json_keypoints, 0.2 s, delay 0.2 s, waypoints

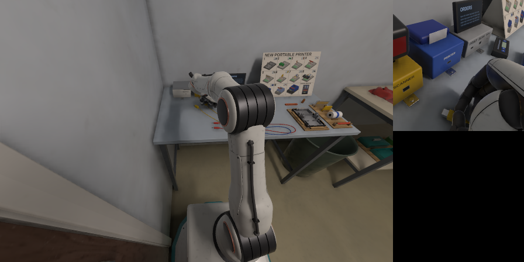R 793 44 11, 35 20 -91, 39 -92 -4, 0, tips 25 59 154, 27 75 156, 9 61 101, -14 57 90, -30 57 81. Base. Camera 21 153 562, 68 -4 -73, -5 -100 0
{"arm": {"points": [750.9, 20.4, 120.9, 789.3, 53.0, 11.6, 797.2, 34.7, 10.7], "thumb": [24.7, 58.8, 153.8], "index": [26.5, 75.3, 156.0], "middle": [9.4, 60.8, 100.8], "ring": [-13.9, 57.3, 89.9], "little": [-29.9, 56.8, 80.8]}, "base": [0.0, 0.0, 0.000]}

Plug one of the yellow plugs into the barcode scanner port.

{"arm": {"points": [745.5, 33.0, 118.8, 789.2, 54.1, 8.6, 797.1, 35.8, 10.0], "thumb": [28.0, 79.1, 141.7], "index": [30.5, 55.2, 143.8], "middle": [9.4, 61.1, 93.3], "ring": [-13.8, 58.1, 83.2], "little": [-29.2, 57.6, 75.5]}, "base": [0.0, 0.1, 0.000]}
